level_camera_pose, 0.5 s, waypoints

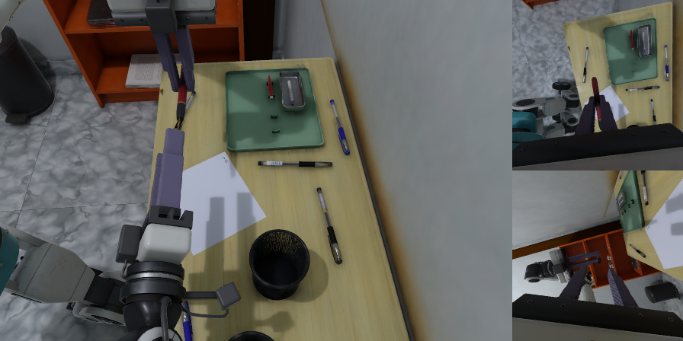R -119 407 287, -4 1 100, -40 92 -2, 51. L -116 410 426, 0 100 -1, 100 0 4, 12. Base. Camera 600, 0 85 53, 100 0 0
R470602322496501600460592498051 L471603357500600499600500504012 B500500500

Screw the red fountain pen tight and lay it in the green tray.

L494632387500600500600500506000
